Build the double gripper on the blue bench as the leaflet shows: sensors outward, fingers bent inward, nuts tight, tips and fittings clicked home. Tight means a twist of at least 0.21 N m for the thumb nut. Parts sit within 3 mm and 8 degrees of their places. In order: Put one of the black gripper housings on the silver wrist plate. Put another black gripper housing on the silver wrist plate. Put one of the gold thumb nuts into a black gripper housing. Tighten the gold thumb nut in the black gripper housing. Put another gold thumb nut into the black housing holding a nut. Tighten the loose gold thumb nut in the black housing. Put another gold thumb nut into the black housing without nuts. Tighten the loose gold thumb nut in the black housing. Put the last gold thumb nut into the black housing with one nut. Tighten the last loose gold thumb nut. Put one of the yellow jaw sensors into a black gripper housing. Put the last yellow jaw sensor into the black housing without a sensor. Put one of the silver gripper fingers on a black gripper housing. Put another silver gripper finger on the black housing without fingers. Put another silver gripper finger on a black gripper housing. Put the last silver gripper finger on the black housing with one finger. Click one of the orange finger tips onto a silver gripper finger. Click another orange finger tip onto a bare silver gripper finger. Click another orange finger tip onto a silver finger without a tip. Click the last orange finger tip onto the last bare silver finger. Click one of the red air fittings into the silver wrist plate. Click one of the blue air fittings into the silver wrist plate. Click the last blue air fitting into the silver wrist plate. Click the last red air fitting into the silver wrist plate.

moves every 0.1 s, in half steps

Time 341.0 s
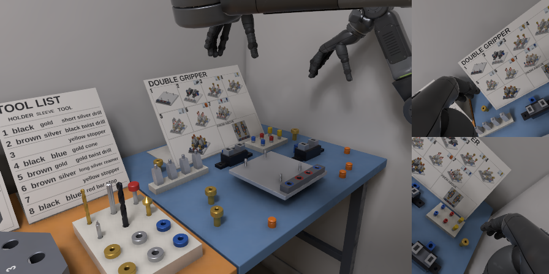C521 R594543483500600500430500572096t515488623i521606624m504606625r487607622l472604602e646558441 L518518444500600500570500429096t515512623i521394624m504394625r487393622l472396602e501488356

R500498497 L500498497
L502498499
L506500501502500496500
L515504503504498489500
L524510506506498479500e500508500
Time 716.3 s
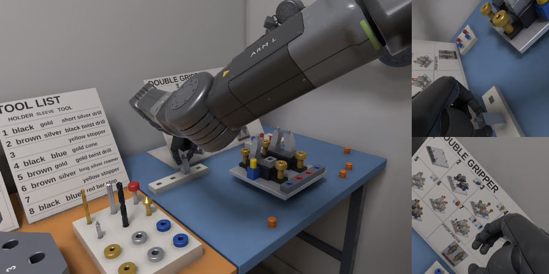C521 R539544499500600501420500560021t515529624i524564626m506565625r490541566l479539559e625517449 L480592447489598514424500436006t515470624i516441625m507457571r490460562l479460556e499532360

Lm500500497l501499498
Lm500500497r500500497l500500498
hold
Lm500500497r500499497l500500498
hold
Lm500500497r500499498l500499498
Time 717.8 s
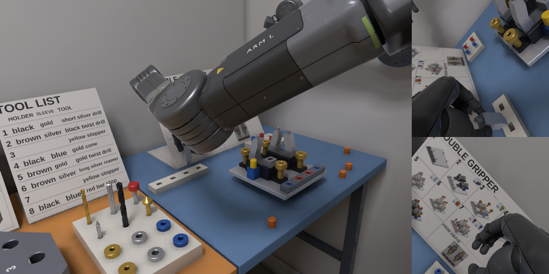C521 R539544499500600501420500560021t515529624i524564626m506565625r490541566l479539559e625517449 L483579446488598514424500436007t515470624i516440626m507454563r490458556l478458551e496530355

L584390467
L603400461499502498500e477484454
L613406458
L621422454
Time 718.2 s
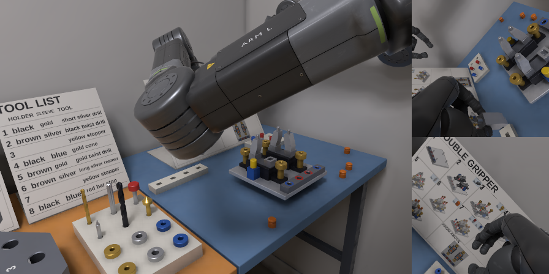C521 R539544499500600501420500560021t515529624i524564626m506565625r490541566l479539559e625517449 L498561440488598514423500436007t515470624i516441626m507454563r490458556l478458551e491528345

L625434451
L630456449
L630484449
L610528458499502498500
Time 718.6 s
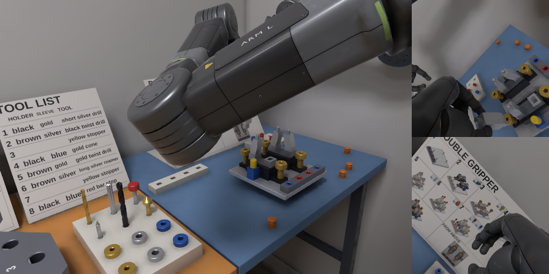C521 R539544499500600501420500560021t515529624i524564626m506565625r490541566l479539559e625517449 L522550431488598514423500436007t515470624i516441626m507454563r490458556l478458551e491528340

L584562467
L549576480
L525572490
L509550498
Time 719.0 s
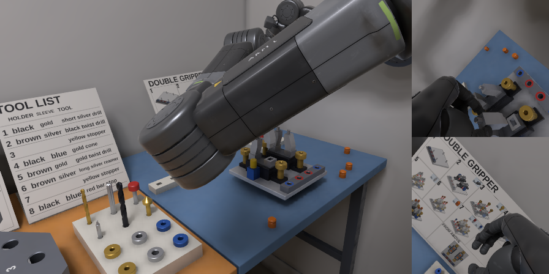C521 R539544499500600501420500560021t515529624i524564626m506565625r490541566l479539559e625517449 L537563425489598513423500437007t515470624i516440626m507454563r490458556l478458551e494535336

L504534499
hold
L503504500
hold
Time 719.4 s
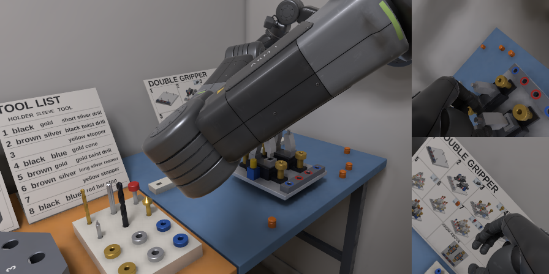C521 R539544499500600501420500560021t515529624i524564626m506565625r490541566l479539559e625517449 L537568425489598514423500437007t515470624i516440626m507454563r490458556l478458551e495536335

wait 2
L502500499
L501504502497498500500
L503508503497496500500
L504508502
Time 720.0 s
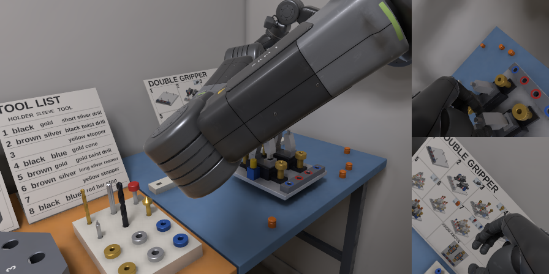C521 R539544499500600501420500560021t515529624i524564626m506565625r490541566l479539559e625517449 L537569426489599512423499436007t515470624i516440626m507454563r490458556l478458551e496537336

L504508499
L503510497
L502510499
L502510499t503479493r500499500
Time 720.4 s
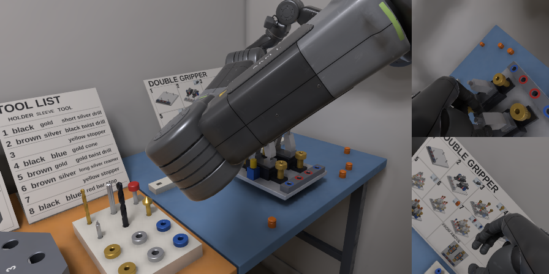C521 R539544499500600501420500560021t515529624i524564626m506565625r490541566l479539559e625517449 L537571426489599512424499435007t515470624i516440626m507454563r490458556l478458551e496537335

L503508500
L503510500
L502508499
hold
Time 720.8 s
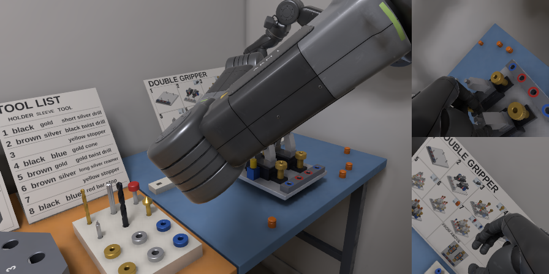C521 R539544499500600501420500560021t515529624i524564626m506565625r490541566l479539559e625517449 L537573426489599512424500435007t515469624i515440626m507454563r490457556l478458551e497538335

L503500497
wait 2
Lt502490497i502510497
Lt500499500i500500501
Lt500501500i500499500
Lt500502500i500499499
Lt500502500i500499499
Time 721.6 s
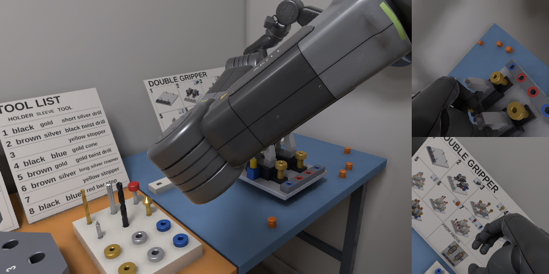C521 R539544499500600501420500560021t515529624i524564626m506565625r490541566l479539559e625517449 L537574426489599512424499435010t515472624i515438626m507454563r490457556l478458551e497538335

Lt500502500i499498500
Lt500503500i499496500
Lt500501500m500500501r500500501l500500501
Li500497500m500502504r500502504l500502504
Lm500503506r500501503l501503504
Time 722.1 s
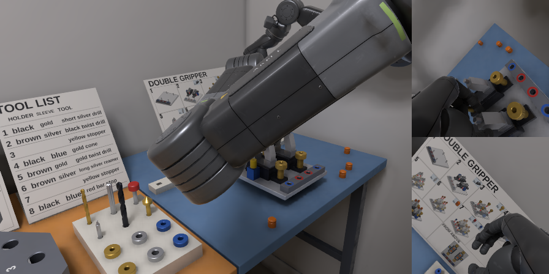C521 R539544499500600501420500560021t515529624i524564626m506565625r490541566l479539559e625517449 L537574426489599512424499435014t515474624i515434626m507455564r490458557l478459552e497538335

Lm499500505r500502506l501501503
Lm499500503r500500504l501502503
Lm500500502r500500504l501502503
Lm500500502r500500502l501501503
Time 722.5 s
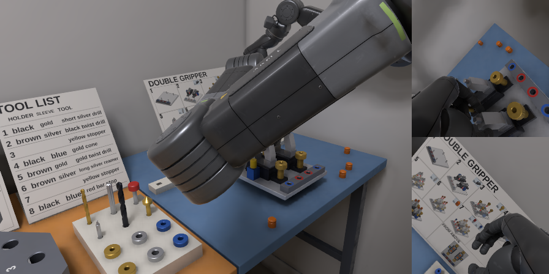C521 R539544499500600501420500560021t515529624i524564626m506565625r490541566l479539559e625517449 L537574426489599512424499435014t515474624i515433626m506457570r490459564l479462557e497538335

Lm500500502r500500502
L503494500m500500502r500500502
L503478500m500500502l500499501
L502458499m500500502r500501501
L496434495m500500502
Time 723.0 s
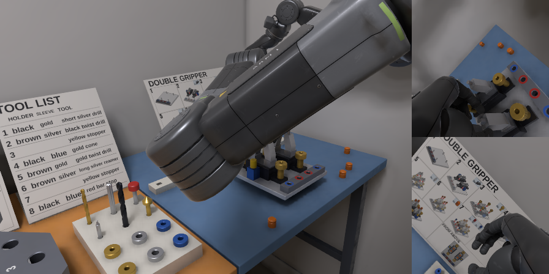C521 R539544499500600501420500560021t515529624i524564626m506565625r490541566l479539559e625517449 L537570426489599512424500435014t515474624i515433626m506457572r490459566l479461559e496537336

L491416489497500500500
L473404473495498497500
L452400454492498494500
L428416432490496491500
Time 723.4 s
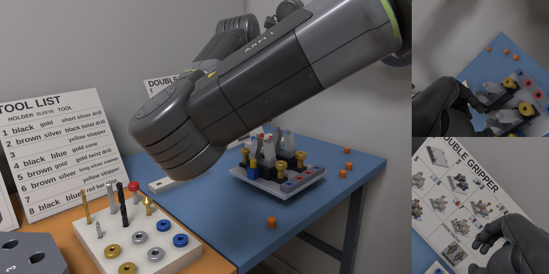C521 R539544499500600501420500560021t515529624i524564626m506565625r490541566l479539559e625517449 L532553421491599510424499435014t515474624i515433626m506457574r490460566l479461559e490529334

L416436421488496489500
L416462421488496489500
L425480432490496491500
L445492449491496492500
